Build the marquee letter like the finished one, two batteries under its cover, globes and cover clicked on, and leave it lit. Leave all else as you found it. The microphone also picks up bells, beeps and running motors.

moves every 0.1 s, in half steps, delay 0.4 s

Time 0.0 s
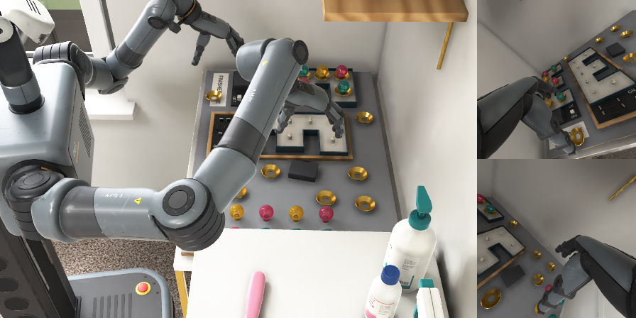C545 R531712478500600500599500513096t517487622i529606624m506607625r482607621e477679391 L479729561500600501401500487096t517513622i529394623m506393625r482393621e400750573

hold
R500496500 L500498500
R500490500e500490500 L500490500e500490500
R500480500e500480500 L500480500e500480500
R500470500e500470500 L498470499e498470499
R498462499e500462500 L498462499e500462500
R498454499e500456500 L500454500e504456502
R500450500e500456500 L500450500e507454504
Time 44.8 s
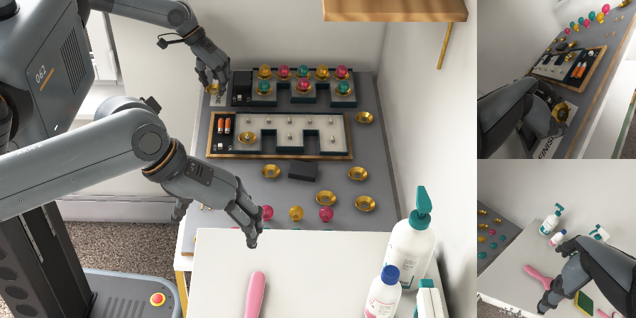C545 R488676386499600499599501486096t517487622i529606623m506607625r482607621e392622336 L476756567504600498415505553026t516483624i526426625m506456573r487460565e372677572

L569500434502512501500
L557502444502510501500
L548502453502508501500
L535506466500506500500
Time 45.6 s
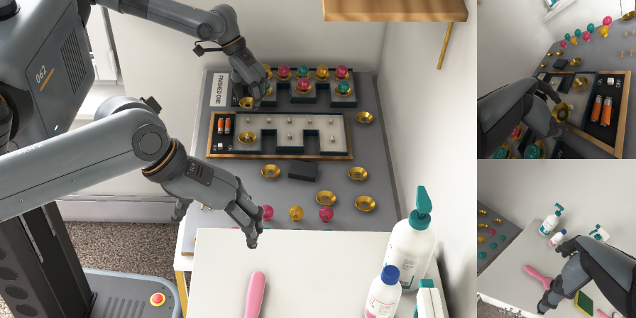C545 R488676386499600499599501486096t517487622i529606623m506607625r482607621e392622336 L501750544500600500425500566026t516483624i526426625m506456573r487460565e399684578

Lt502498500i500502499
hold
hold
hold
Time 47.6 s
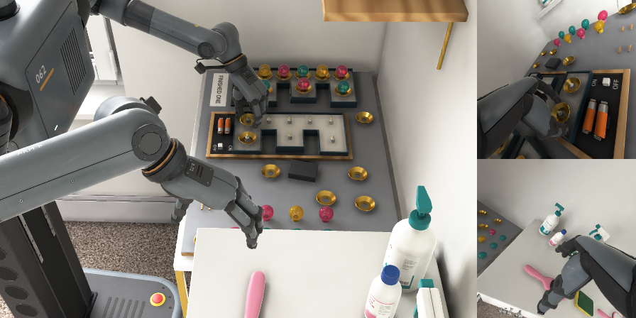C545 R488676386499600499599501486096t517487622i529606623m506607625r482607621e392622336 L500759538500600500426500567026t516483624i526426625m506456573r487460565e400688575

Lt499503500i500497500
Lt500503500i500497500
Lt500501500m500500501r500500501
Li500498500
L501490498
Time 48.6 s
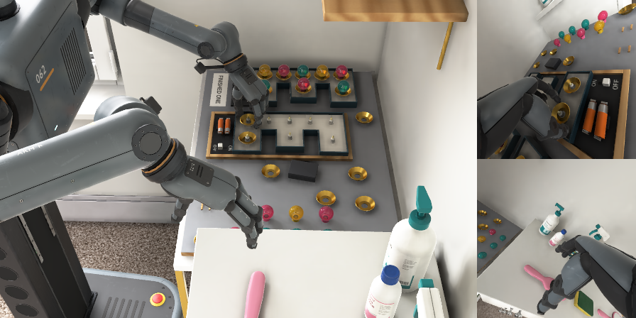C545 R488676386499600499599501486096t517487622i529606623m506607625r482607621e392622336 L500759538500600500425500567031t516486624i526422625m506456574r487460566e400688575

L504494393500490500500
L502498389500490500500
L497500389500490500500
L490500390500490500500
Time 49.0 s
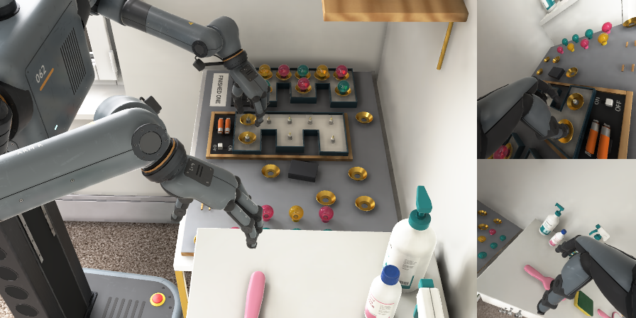C545 R488676386499600499599501486096t517487622i529606623m506607625r482607621e392622336 L500751528500600500423500564031t516486624i526421625m506456575r487460566e400690574

L482498393498490499500
L476498392499490497500
L470500394501488498500
L466498398500488500500
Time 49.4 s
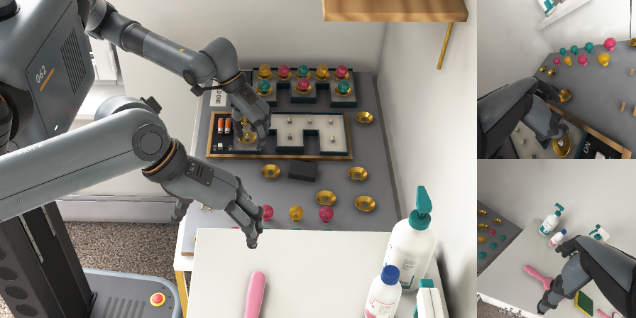C545 R488676386499600499599501486096t517487622i529606623m506607625r482607621e392622336 L501750505500600500418499558031t516486624i526421625m506456575r487460566e405702565

L460498400500490500500
L452500403500490500500
L447502409500490500500
L446502415500490500500
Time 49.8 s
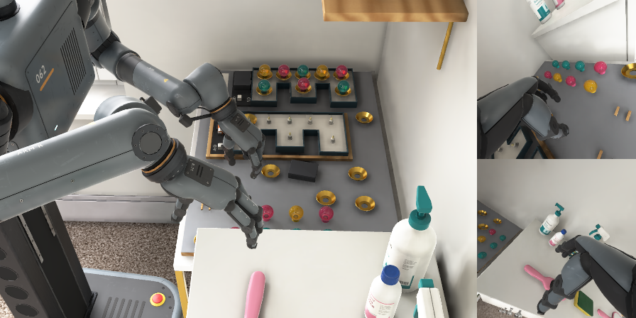C545 R488676386499600499599501486096t517487622i529606623m506607625r482607621e392622336 L497750485500600500414500551031t516486624i526421625m506456575r487460566e406713550

L452506425500492500500
L461516438500494500500
L474526458500496500500
L487530478
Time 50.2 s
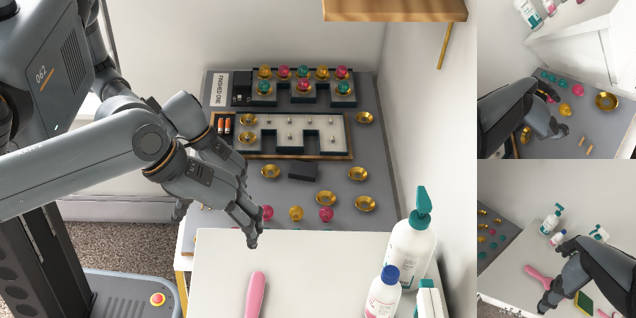C545 R488676386499600499599501486096t517487622i529606623m506607625r482607621e392622336 L487750463500600500410500544031t516486624i526421625m506456575r487460566e404719535

L495524493498498499500
hold
hold
hold
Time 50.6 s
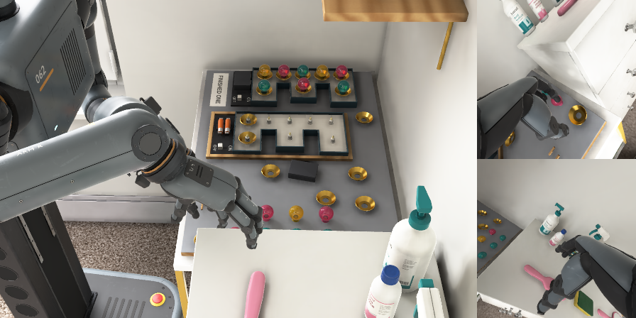C545 R488676386499600499599501486096t517487622i529606623m506607625r482607621e392622336 L477753447500600501407500538031t516486624i526421625m506456575r487460566e400721526

hold
hold
L495508493498500499500t500503500i500497500
L489518486497500496500
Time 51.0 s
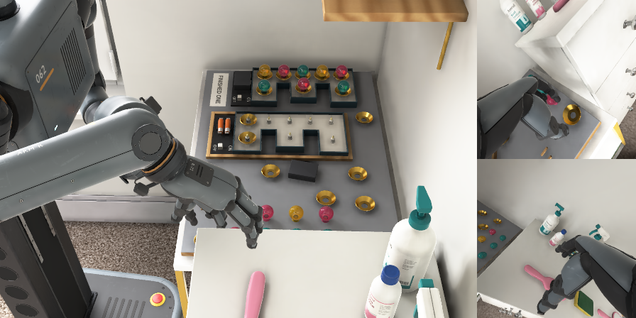C545 R488676386499600499599501486096t517487622i529606623m506607625r482607621e392622336 L477756446501600500407501537031t516486624i526421625m506456575r487460566e400721526

L491528487498500495500
L495530493
L496526498499500497500
L500520500
hold
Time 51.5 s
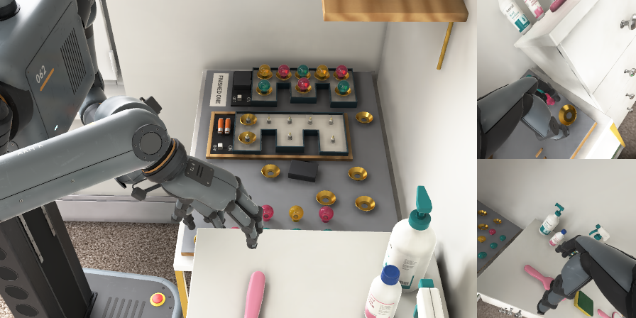C545 R488676386499600499599501486096t517487622i529606623m506607625r482607621e392622336 L475759444502600499407503537034t516489624i527419625m506456575r487460566e399721525

hold
hold
L499502502t501497500i500503500
L499498502t501495500i500505500
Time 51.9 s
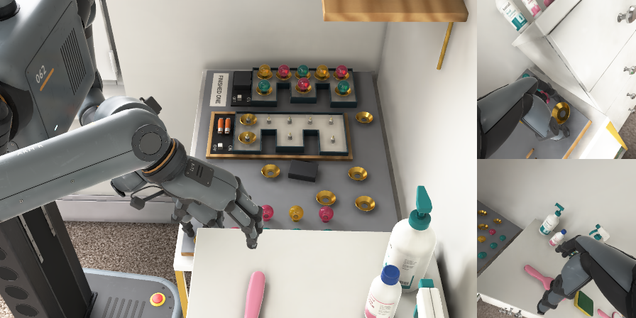C545 R488676386499600499599501486096t517487622i529606623m506607625r482607621e392622336 L475764444504600498407504537036t516490624i527419625m506456575r487460566e398720526

hold
Lt500496500i500505500
Lt500497500i500505500
Lt500497500
Lt500496500
Lt500499500i500501500
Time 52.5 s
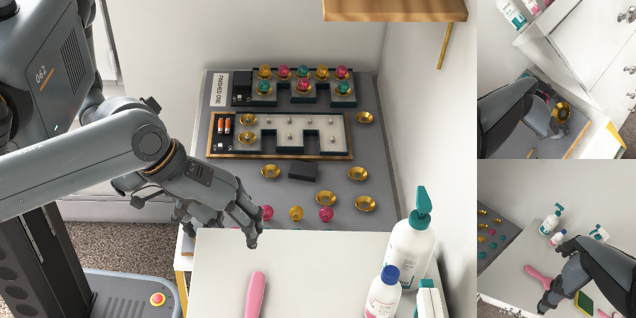C545 R488676386499600499599501486096t517487622i529606623m506607625r482607621e392622336 L475763444504600499407504537030t517486624i526423625m506456575r487460566e398720526

Lm500500499r500500499
hold
L500498500
L500496500m500500499
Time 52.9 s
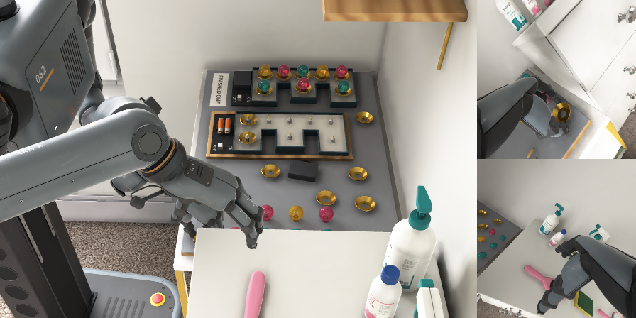C545 R488676386499600499599501486096t517487622i529606623m506607625r482607621e392622336 L475763444504600499407504537026t517484624i526426625m506456575r487460566e398720526

L500492500t500498500i500502500
L500490500
L500486500
L500482500
L501472503
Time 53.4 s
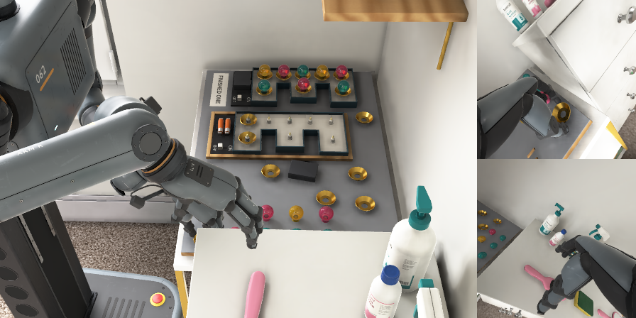C545 R488676386499600499599501486096t517487622i529606623m506607625r482607621e392622336 L475763444504600499407504537026t517484624i526426625m506456574r487460565e398720526

L505464507
L515460528500490500500
L525460548500480500500
L537474570499472502500
